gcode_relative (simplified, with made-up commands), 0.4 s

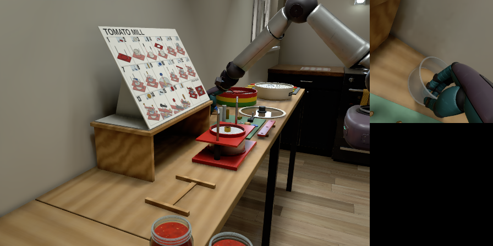R 697 -80 52, 2 0 -100, 100 -9 2, 0, tips 15 39 124, 23 53 125, 5 52 125, -10 41 58, -21 40 53. Base. Camera 195 1102 395, 44 -85 -29, -89 -46 0

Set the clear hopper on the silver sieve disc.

G91 G1 X-5.0 Y0.2 Z20.4 A-0.5 B-6.5 C0.1 S0.0
M100 (ring) 0.1 0.7 -1.4
M100 (little) -0.4 1.1 -0.7
